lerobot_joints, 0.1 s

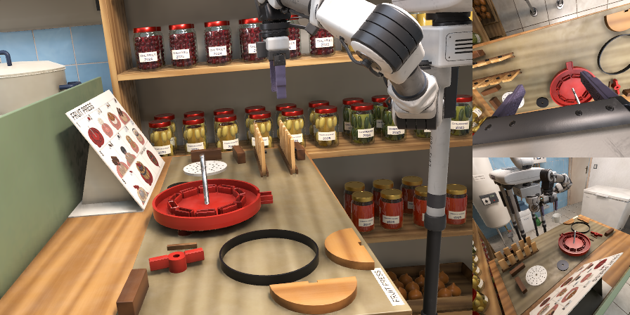R joints -64 115 55 119 50 104 111, 555 -39 279, 0 0 -100, 0 100 0, 110. Torso joints 620. Base. Camera 669 1052 432, 0 -96 -27, -100 2 -8
{"j1.pos": -63.7, "j2.pos": 115.1, "j3.pos": 54.8, "j4.pos": 119.3, "j5.pos": 49.8, "j6.pos": 104.3, "j7.pos": 110.8, "grip.pos": 100, "t1.pos": 619.6, "forward.pos": 0.0, "left.pos": 0.0, "turn_left.pos": 0.0}

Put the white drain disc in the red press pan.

{"j1.pos": -60.4, "j2.pos": 116.8, "j3.pos": 58.0, "j4.pos": 118.0, "j5.pos": 51.6, "j6.pos": 101.3, "j7.pos": 104.6, "grip.pos": 64, "t1.pos": 620.1, "forward.pos": 0.0, "left.pos": 0.0, "turn_left.pos": 0.0}
